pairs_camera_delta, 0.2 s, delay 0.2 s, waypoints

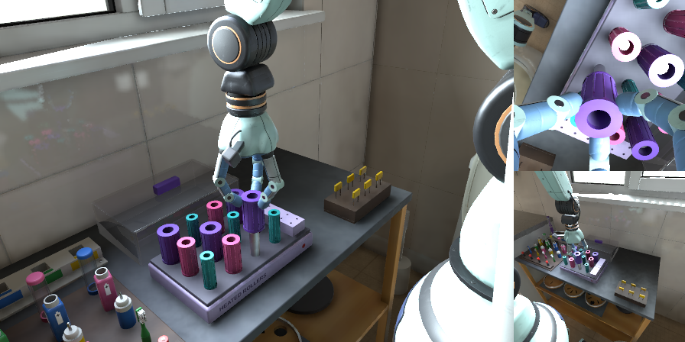R -8 42 679, 5 88 46, -72 -29 63, 31, tips 0 -24 146, 20 12 146, -20 11 146. Base. Camera 1272, -5 -89 -46

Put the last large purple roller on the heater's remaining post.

position x=-1 y=+4 z=+2 rotation rx=-0.2 ry=+0.0 rz=+0.2 grip=-14 thumb thumb_x=+0 thumb_y=+9 thumb_z=-3 index index_x=-12 index_y=-7 index_z=-5 middle middle_x=+12 middle_y=-7 middle_z=-5 | base forward=-1 left=+0 turn_left=+0.0
